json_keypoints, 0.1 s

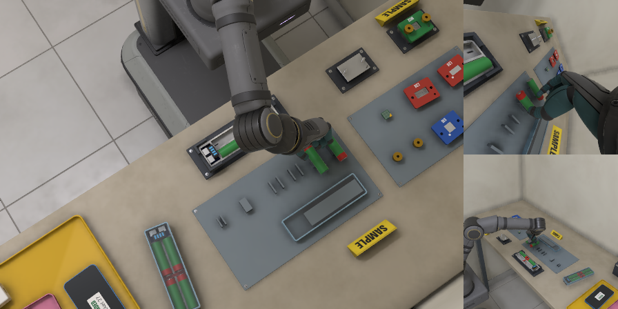R 505 -80 54, 30 0 -95, 1 100 0, 16, tips 13 20 104, 13 59 105, 6 37 62. Base. Camera 704 -403 1230, -23 16 -96, 56 83 0
{"arm": {"points": [468.9, -79.6, 168.0, 504.9, -98.0, 53.6, 505.2, -62.3, 53.5], "thumb": [12.5, 19.6, 104.2], "index": [13.2, 59.0, 105.5], "middle": [5.7, 36.9, 62.0]}, "base": [0.0, 0.0, 0.000]}

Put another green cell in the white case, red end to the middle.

{"arm": {"points": [470.1, -79.4, 163.7, 506.1, -97.9, 49.3, 506.5, -62.2, 49.2], "thumb": [13.0, 20.1, 104.1], "middle": [5.7, 36.9, 62.2]}}
